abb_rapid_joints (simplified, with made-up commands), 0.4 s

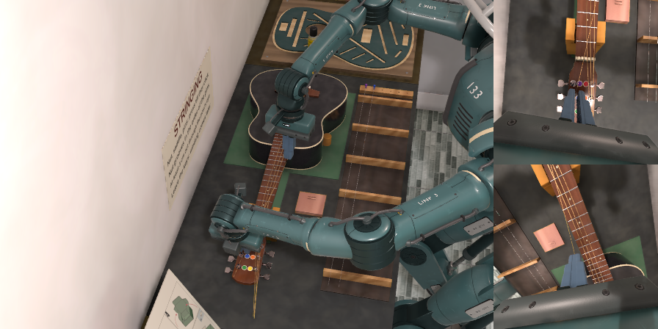R joints 96 11 -110 76 -79 72 163, 511 -17 831, 1 2 -100, 98 -19 1, 0. L joints 82 44 -97 63 113 -72 -86, 558 271 795, -4 -38 -93, -99 16 -2, 6. Torso joints 319. Base. Camera 284 1339 2086, 17 -71 -69, -98 -22 -2
T_ROB_R: MoveAbsJ [96.3,10.7,-110.0,75.7,-78.8,71.9,163.1], v10, fine, tool0;
T_ROB_R: g_MoveTo 0.0;
T_ROB_L: MoveAbsJ [82.2,43.6,-97.2,63.0,113.4,-72.1,-86.3], v10, fine, tool0;
T_ROB_L: g_MoveTo 6.0;
Set_torso [318.8];
Set_base [0.0,0.0,0.0];

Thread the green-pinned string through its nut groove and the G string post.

T_ROB_R: MoveAbsJ [94.8,7.9,-109.0,71.0,-78.5,71.3,159.5], v60, fine, tool0;
T_ROB_R: g_MoveTo 0.3;
T_ROB_L: MoveAbsJ [84.6,44.6,-97.9,66.3,110.8,-72.7,-81.9], v40, fine, tool0;
T_ROB_L: g_MoveTo 40.0;
